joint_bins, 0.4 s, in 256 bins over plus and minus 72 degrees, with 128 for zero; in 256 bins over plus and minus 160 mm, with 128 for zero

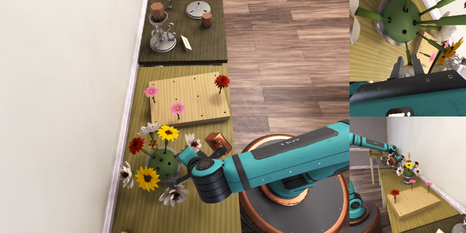R joints -26 -14 119 -37 68 163, 550 104 191, 41 -42 -81, 69 -44 57, 24. Base. Camera 484 285 888, 18 -42 -89, -97 -22 -9

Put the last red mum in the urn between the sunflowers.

126 123 125 125 143 110 55 128 128 128
